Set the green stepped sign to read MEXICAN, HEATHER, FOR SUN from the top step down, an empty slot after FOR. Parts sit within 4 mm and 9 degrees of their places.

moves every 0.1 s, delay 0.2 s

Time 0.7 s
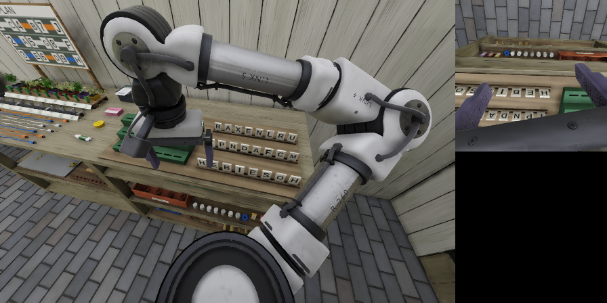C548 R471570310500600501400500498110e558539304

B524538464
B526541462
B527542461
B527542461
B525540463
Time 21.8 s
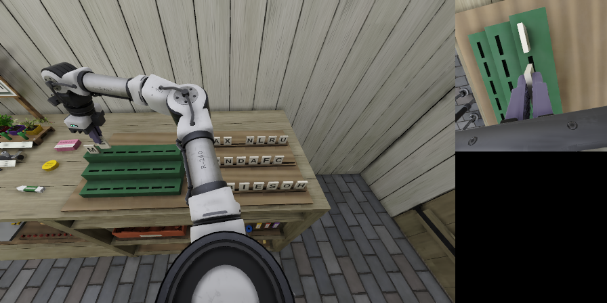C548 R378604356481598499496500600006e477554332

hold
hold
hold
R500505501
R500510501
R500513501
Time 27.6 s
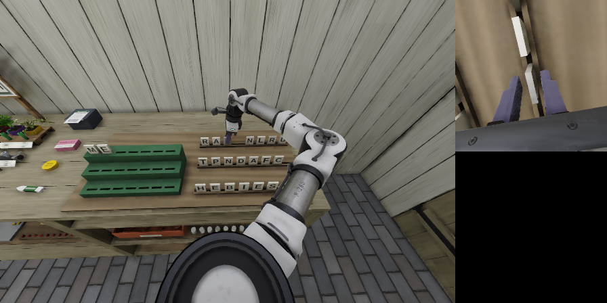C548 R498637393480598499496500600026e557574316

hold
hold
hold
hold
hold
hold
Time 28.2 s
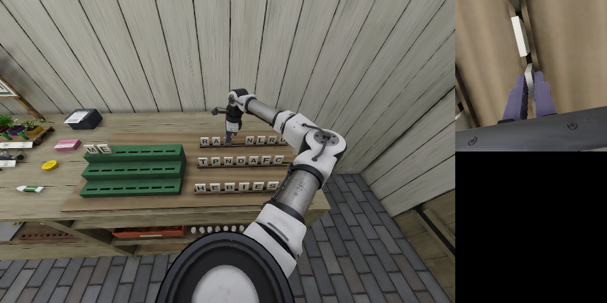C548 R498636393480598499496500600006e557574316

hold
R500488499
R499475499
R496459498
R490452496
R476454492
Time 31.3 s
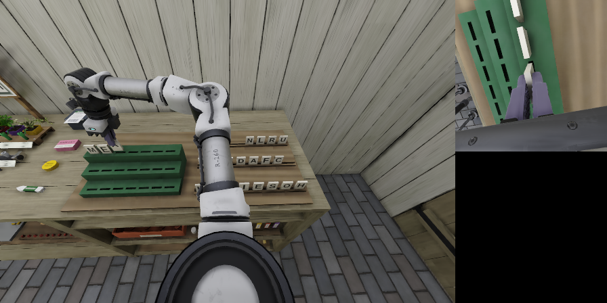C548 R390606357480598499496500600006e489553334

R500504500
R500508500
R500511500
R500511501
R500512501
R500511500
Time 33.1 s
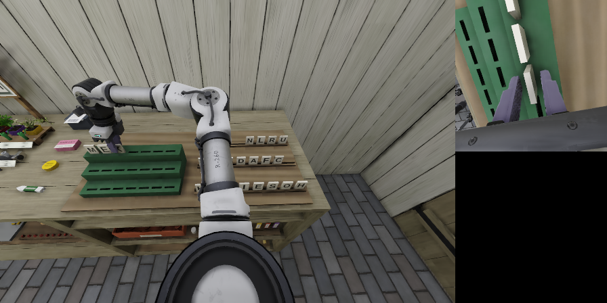C548 R390613357480598499496500600026e489556335

R500487500
R503474499
R517465496e516477495
R535467492e534475494
R549478489e550481494
R555491487e556499497
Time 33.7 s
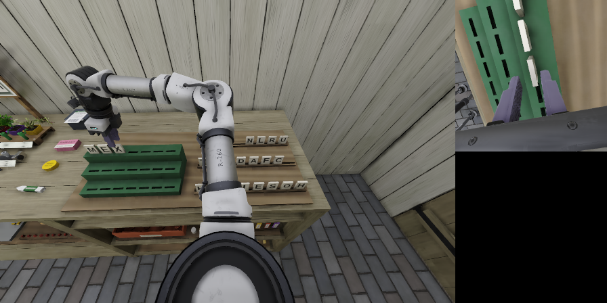C548 R396601356480598499496500600026e496549333

R558502487e559513498
R559507487
R559509486
R559509485
R559510486
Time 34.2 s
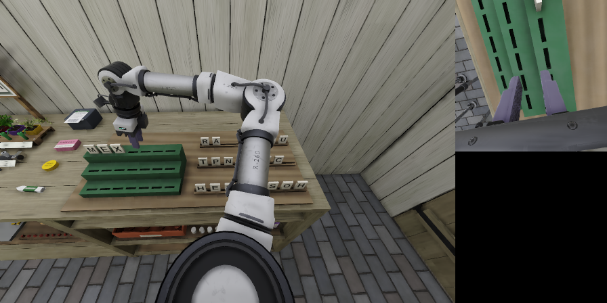C548 R424601349480598500496499600026e525551330

R559510486
R559509486
R558509486
R558509487
R558510487
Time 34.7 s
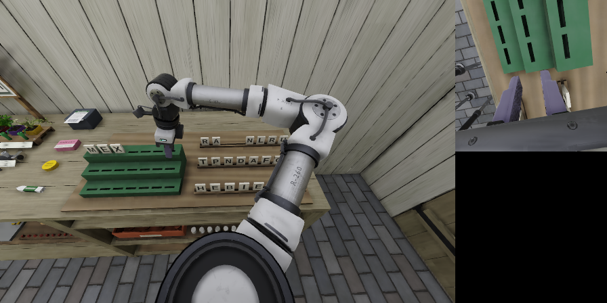C548 R454605342480598500496499600026e552554316

R558510486e545509455
R558511486e543508450
R558512486
R557513487
R556515487
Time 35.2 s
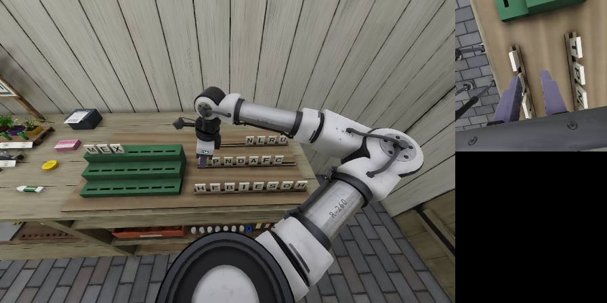C548 R483611336480598500496499600026e575560293

R555517487
R552522488500500500500
R546526489
R532527492
R518523496
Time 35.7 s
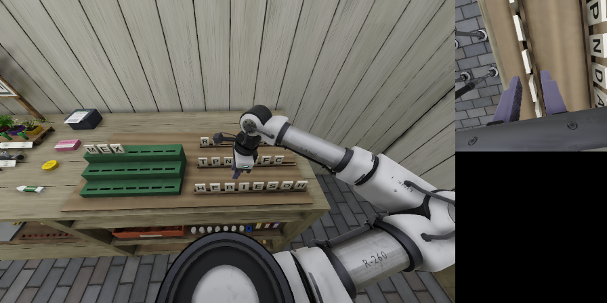C548 R510620330480598500496499600026e587571267

R507514499
hold
hold
hold
R500513501
R500524502
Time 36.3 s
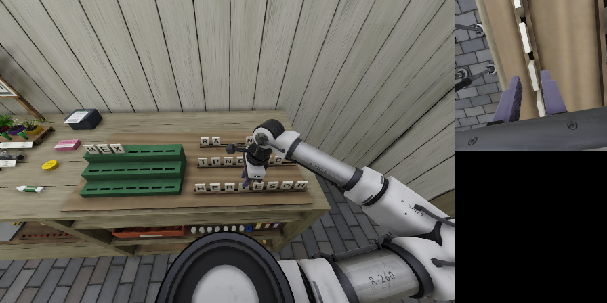C548 R515627329480598500496500600026e588574262

R500527501
R500520500
R500511500
hold
hold
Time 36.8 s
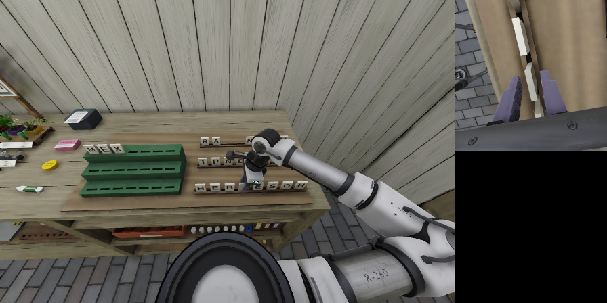C548 R515637329481598499496500600026e588579262

R500500500500500500474
hold
hold
hold
hold
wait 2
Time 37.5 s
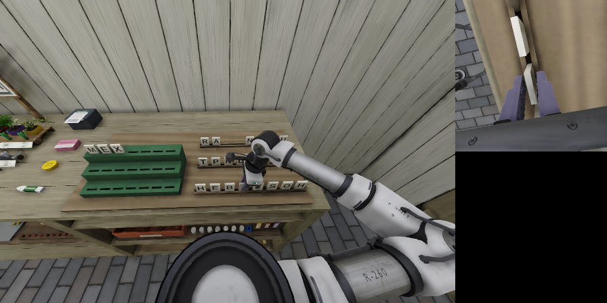C548 R515637329481598499496500600006e588579263

hold
R500487500
R500473500
R496459501
R490452504
R476455508
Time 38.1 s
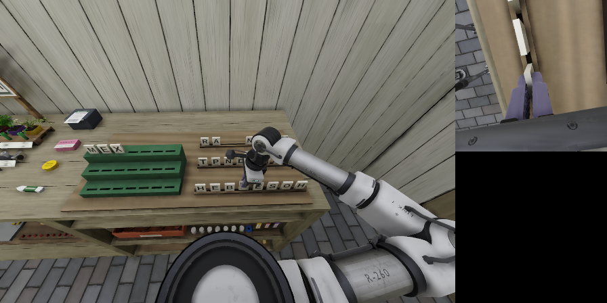C548 R515630329481598500496500600006e588574263

R462464512
R451476514
R447483515
R446488515
R445489515
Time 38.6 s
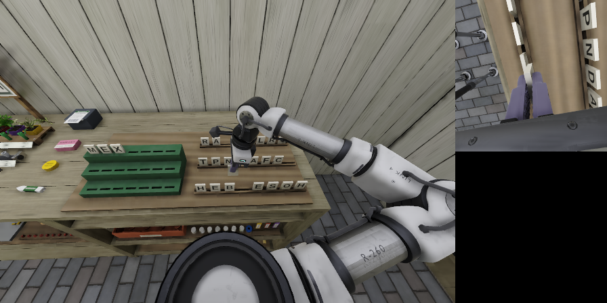C548 R498612334481598499496500600006e581562283

R445490515
R445490515500500500500
R445490514
R445489514
R445489514
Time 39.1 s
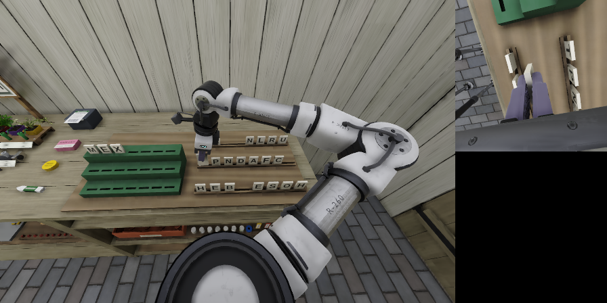C548 R468606342481598499496500600006e562554307

R445489514
R444490513
R444490513
R444490513
R445492513
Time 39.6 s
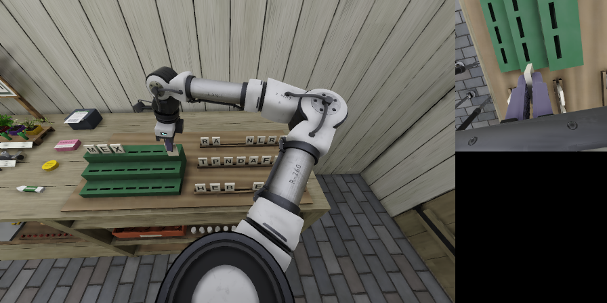C548 R439600349481598499496501600006e538549324

R444495513
R444499514
R447507513
R453516512
R467521509
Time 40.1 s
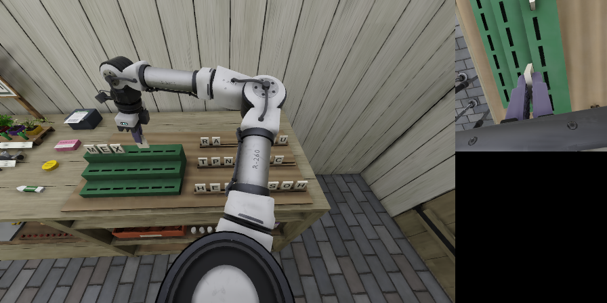C548 R411599355481598498496501600006e511549332

R482520506
R494513503
R499505501
hold
hold
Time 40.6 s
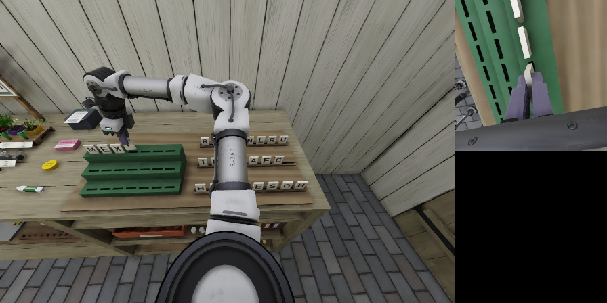C548 R402606357480598499496500600006e502553334

hold
R500505500
R500509500
R500512500
R501512500
R501512500
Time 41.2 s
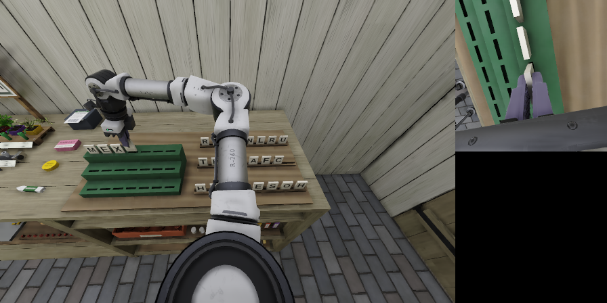C548 R402608357480598499496500600006e502554335

R500510500
R500506500
R500503500
hold
hold
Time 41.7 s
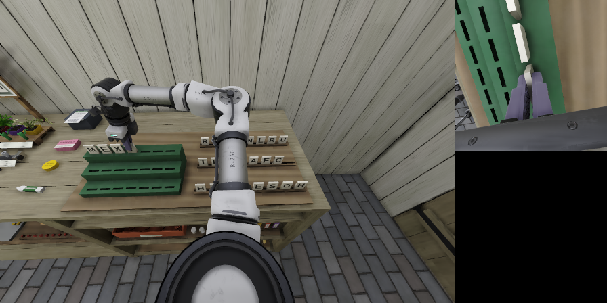C548 R402613357480598499496500600006e502556335

R500500500500500500520
hold
hold
hold
hold
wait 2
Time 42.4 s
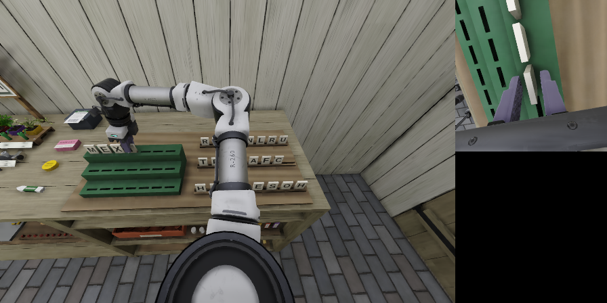C548 R402613357480598499496500600026e502556335

hold
R500487500
R503474501
R517464501
R535467501
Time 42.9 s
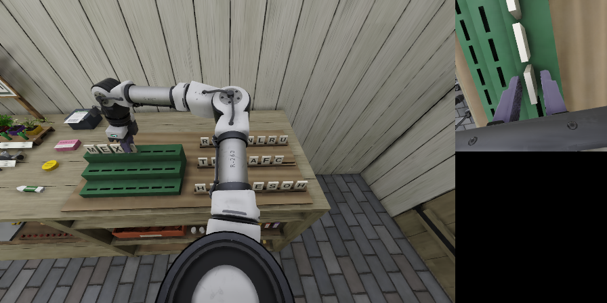C548 R402610358480598499496500600026e502554335

R550477502
R558490502
R560501502
R560506502
R560508502
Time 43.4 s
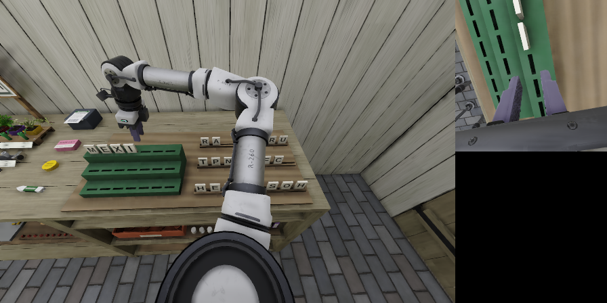C548 R423599358480598500496500600026e524549330

R560508502
R560508502
R560508502
R560507502
R560507502
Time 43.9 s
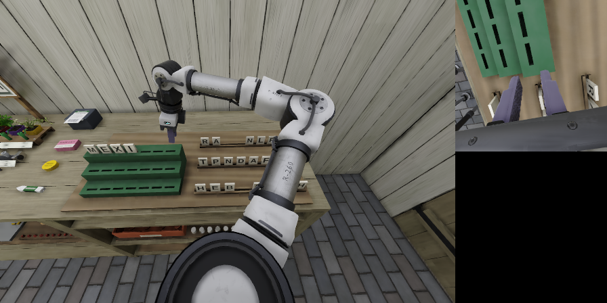C548 R456603360480598500496500600026e549553319

R559507501
R559507502
R559507502
R560507502
R560507502
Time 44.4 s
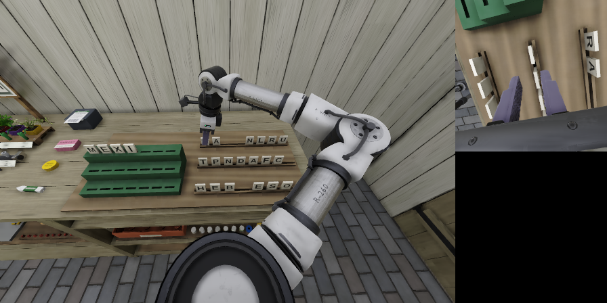C548 R486606361480598499496500600026e568559303

R560508502
R559509502
R559509502
R560510502
R559512502
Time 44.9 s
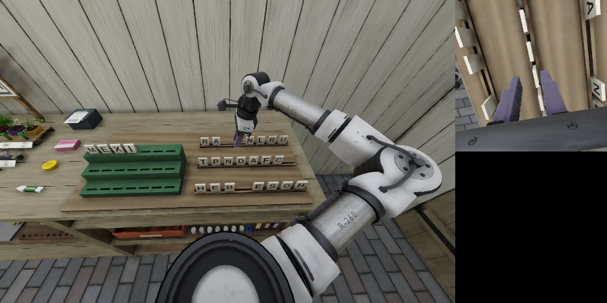C548 R514610362480598499496500600026e579564287

R559514502
R557517502
R554521502
R549525501
R535526501
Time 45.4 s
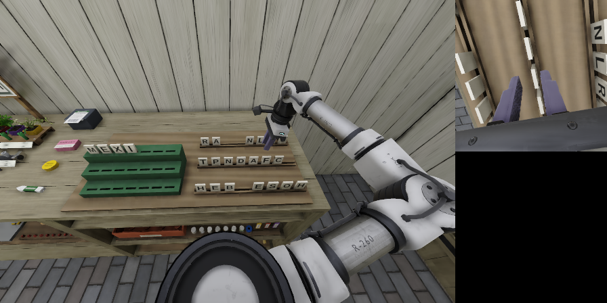C548 R546618363480598499496500600026e584570277

R519523501
R506514501
R502505500
hold
hold
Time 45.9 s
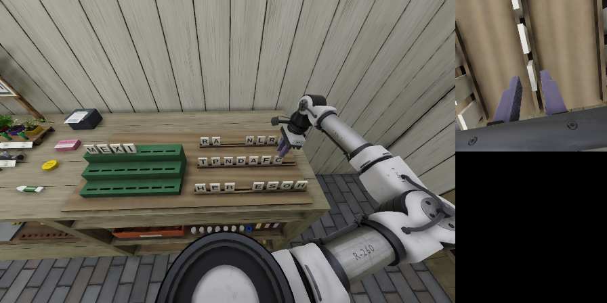C548 R555627363480598499496500600026e585575274

hold
R500512500
R500523500
R500527500
R500520500
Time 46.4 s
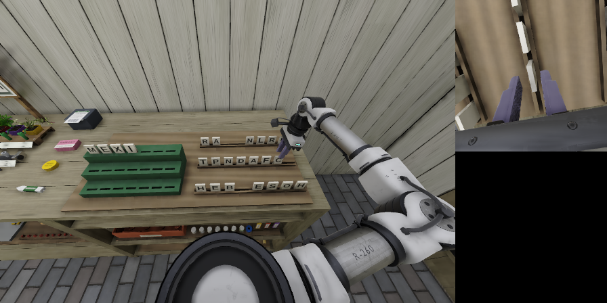C548 R556633363481598499496501600026e585577274

R500511500
hold
R500500500
R500500500501500500474
hold
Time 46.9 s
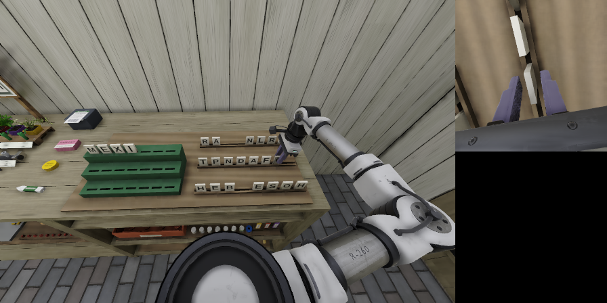C548 R556637363481598499496500600026e585580274

hold
hold
hold
hold
hold
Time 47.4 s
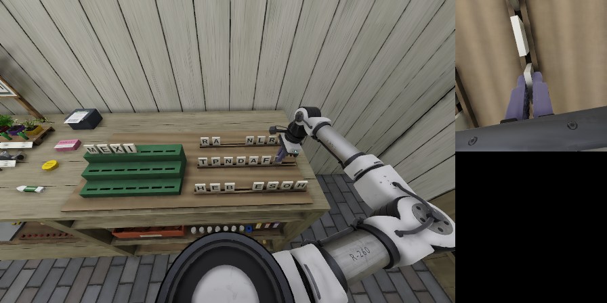C548 R556637363481598500496500600006e585580274

hold
R500487500
R499473500
R495458500
R488452499
R473454499
R459464499
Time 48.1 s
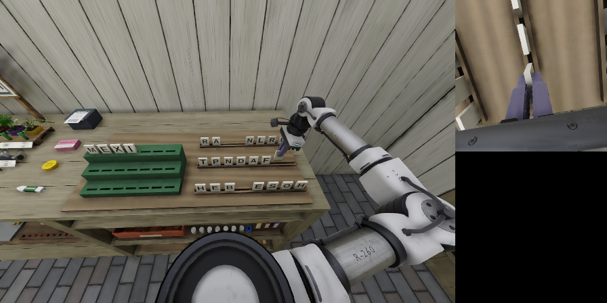C548 R554622363481598500496499600006e585573274

R449476499499500500500
R445485498
R443489498
R442492498
R442493498
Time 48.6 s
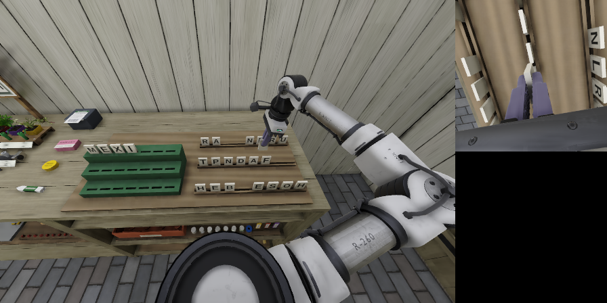C548 R529610362481598499496500600006e581565282

R442493498
R442492498
R442492499
R442492498
R442492498
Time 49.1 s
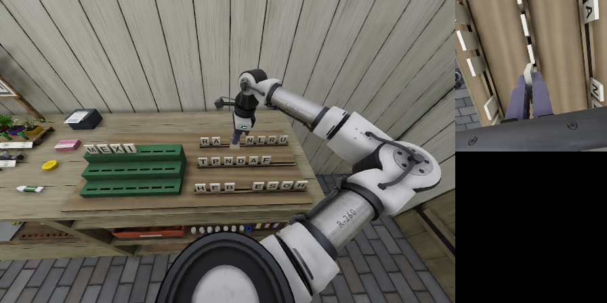C548 R497606361481598499496500600006e573560296

R442491498
R443490498
R443490498
R443491498e463486528
R443491498e460486527
